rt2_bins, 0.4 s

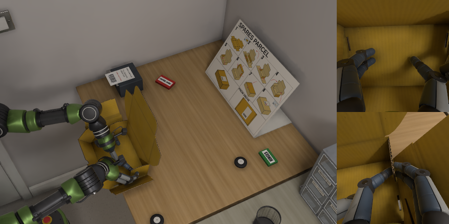R 552 -105 802, 73 -8 -68, -11 -99 0, 0, tips 0 -5 143, 12 8 144, -12 9 147. L 531 16 781, 28 0 -96, -13 -99 -3, 76, tips 0 47 146, 12 -46 146, -12 -46 147. Base. Camera 354 -854 2121, 26 57 -78, 91 -42 0

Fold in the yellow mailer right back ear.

0 126 129 125 128 128 128 255 128 128 128 128 129 128 128 128 127 128 128 128 128 128 128 93 128 128 128 128 128 128 128 128 128 128 128 128
